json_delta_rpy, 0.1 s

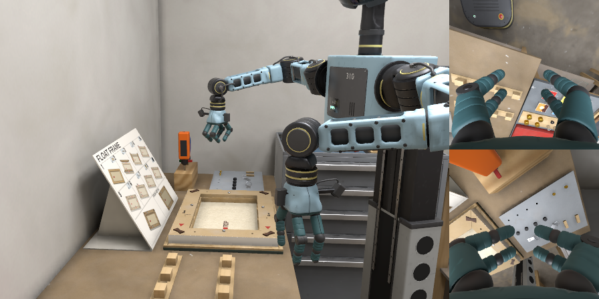R 352 -526 164, 0 -1 -100, -74 -67 1, 25, tips 19 -20 109, 19 21 109, -19 21 110, -19 -20 109. L 391 336 137, 0 0 -100, 0 100 0, 59, tips 18 38 131, 19 -38 131, -19 -38 131, -19 38 131. Base. Camera 716 1031 503, -24 -95 -22, -97 24 1

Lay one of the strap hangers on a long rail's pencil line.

{"right": {"position": {"x": -6.4, "y": 3.0, "z": -7.1}, "rotation": {"roll": 0.0, "pitch": 0.5, "yaw": 6.7}, "grip": 0.19}}
